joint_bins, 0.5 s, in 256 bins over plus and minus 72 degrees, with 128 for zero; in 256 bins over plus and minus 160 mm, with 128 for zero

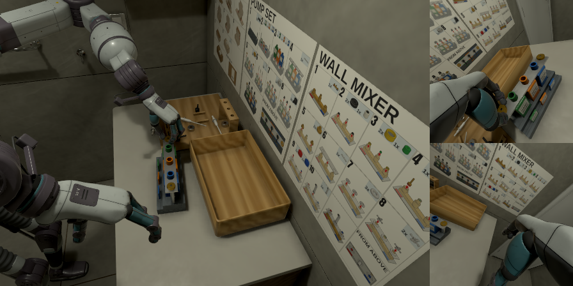R joints 61 61 -17 125 61 -99 38, 613 -354 1211, 1 0 -100, 100 0 1, 119, tips 21 -14 152, 30 130 154, 6 130 154. L joints 115 50 -108 115 59 -52 55, 688 125 1028, -1 1 -100, -92 39 2, 18, tips 22 -40 153, 34 -78 155, 8 -78 155. Torso joints 514. Camera 765 -637 1711, 10 72 -69, 99 -11 2

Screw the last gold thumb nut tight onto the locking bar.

128 128 128 128 128 128 128 255 128 128 128 128 128 128 128 128 128 119 122 140 133 109 89 182 45 128 138 131 129 123 129 128 123 129 127
